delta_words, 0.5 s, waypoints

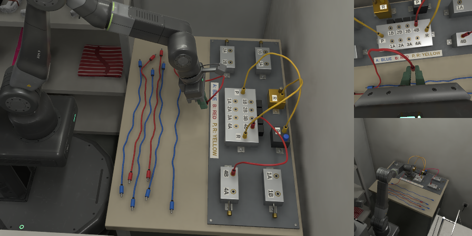R 81 1033 781, 30 95 -3, -9 0 -100, 11. Base. Camera 1948, 0 82 57, 100 0 0

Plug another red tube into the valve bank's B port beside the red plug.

R right 50 away 40 tipnear 3 cw 14 tipright 15 close 11 B500500500
